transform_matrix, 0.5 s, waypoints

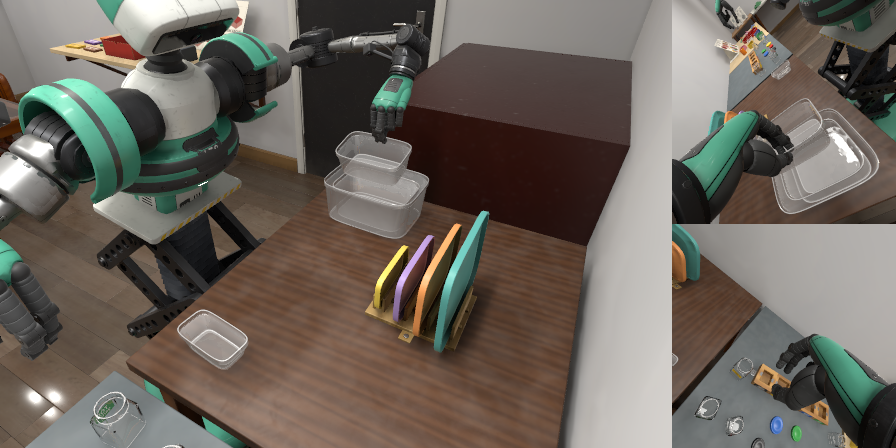R 354 -469 1116, 1 0 -100, 100 0 1, 24, tips 15 27 124, 24 66 125, 6 66 125, -10 40 66, -21 39 59. L 371 316 1013, 0 -1 -100, 2 100 -1, 0, tips 14 -41 124, 23 -53 126, 6 -54 125, -10 -43 56, -22 -42 51. Base. Camera 740 -557 1427, -40 71 -58, 87 49 0
right matrix: 0.001 1.000 0.013 0.354 1.000 -0.001 -0.005 -0.469 -0.005 0.013 -1.000 1.116; gripper: 0.024; thumb: 0.015 0.027 0.124; index: 0.024 0.066 0.125; middle: 0.006 0.066 0.125; ring: -0.010 0.040 0.066; little: -0.021 0.039 0.059
left matrix: -1.000 0.023 0.004 0.371 0.023 1.000 -0.006 0.316 -0.004 -0.006 -1.000 1.013; gripper: 0.000; thumb: 0.014 -0.041 0.124; index: 0.023 -0.053 0.126; middle: 0.006 -0.054 0.125; ring: -0.010 -0.043 0.056; little: -0.022 -0.042 0.051
base: 0.000 0.000 0.000

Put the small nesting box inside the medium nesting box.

right matrix: 0.001 1.000 0.013 0.355 1.000 -0.001 -0.005 -0.470 -0.005 0.013 -1.000 1.115; index: 0.024 0.065 0.125
left matrix: -1.000 0.026 -0.002 0.368 0.026 1.000 -0.002 0.341 0.002 -0.002 -1.000 1.013; thumb: 0.017 -0.060 0.116; index: 0.021 -0.042 0.121; middle: 0.005 -0.043 0.120; little: -0.021 -0.042 0.051
